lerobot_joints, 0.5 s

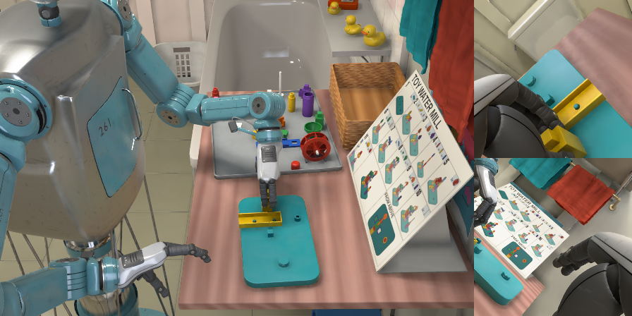R joints 46 74 -118 131 -79 -59 124, 310 -206 99, 60 30 -74, 66 34 67, 96, tips 15 -12 123, 21 106 124, 4 106 125. L joints 24 13 -20 96 49 -87 -49, 435 97 55, 0 0 -100, -24 97 0, 23, tips 15 -27 124, 20 -64 125, 4 -65 125. Torso joints 396. Base. Camera 578 -925 930, -16 79 -59, 98 18 -4
{"right_j1.pos": 46.4, "right_j2.pos": 73.8, "right_j3.pos": -117.5, "right_j4.pos": 130.9, "right_j5.pos": -79.2, "right_j6.pos": -58.8, "right_j7.pos": 124.5, "right_grip.pos": 100, "right_thumb_x.pos": 15.0, "right_thumb_y.pos": -12.0, "right_thumb_z.pos": 123.1, "right_index_x.pos": 21.2, "right_index_y.pos": 105.7, "right_index_z.pos": 124.2, "right_middle_x.pos": 4.0, "right_middle_y.pos": 106.4, "right_middle_z.pos": 125.3, "left_j1.pos": 24.0, "left_j2.pos": 13.0, "left_j3.pos": -20.5, "left_j4.pos": 96.4, "left_j5.pos": 48.8, "left_j6.pos": -86.7, "left_j7.pos": -49.0, "left_grip.pos": 24, "left_thumb_x.pos": 14.7, "left_thumb_y.pos": -26.6, "left_thumb_z.pos": 124.3, "left_index_x.pos": 20.4, "left_index_y.pos": -64.3, "left_index_z.pos": 125.4, "left_middle_x.pos": 4.1, "left_middle_y.pos": -64.8, "left_middle_z.pos": 124.5, "t1.pos": 396.0, "forward.pos": 0.0, "left.pos": 0.0, "turn_left.pos": 0.0}

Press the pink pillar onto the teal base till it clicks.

{"right_j1.pos": 46.3, "right_j2.pos": 73.8, "right_j3.pos": -117.6, "right_j4.pos": 131.0, "right_j5.pos": -79.2, "right_j6.pos": -58.9, "right_j7.pos": 124.3, "right_grip.pos": 100, "right_thumb_x.pos": 15.0, "right_thumb_y.pos": -12.0, "right_thumb_z.pos": 123.1, "right_index_x.pos": 21.2, "right_index_y.pos": 105.6, "right_index_z.pos": 124.3, "right_middle_x.pos": 4.0, "right_middle_y.pos": 106.3, "right_middle_z.pos": 125.3, "left_j1.pos": 23.8, "left_j2.pos": 15.6, "left_j3.pos": -17.6, "left_j4.pos": 105.0, "left_j5.pos": 50.6, "left_j6.pos": -92.2, "left_j7.pos": -42.7, "left_grip.pos": 35, "left_thumb_x.pos": 14.6, "left_thumb_y.pos": -22.2, "left_thumb_z.pos": 124.3, "left_index_x.pos": 20.4, "left_index_y.pos": -70.9, "left_index_z.pos": 125.4, "left_middle_x.pos": 4.1, "left_middle_y.pos": -70.6, "left_middle_z.pos": 124.6, "t1.pos": 396.1, "forward.pos": -0.2, "left.pos": 0.1, "turn_left.pos": 0.0}
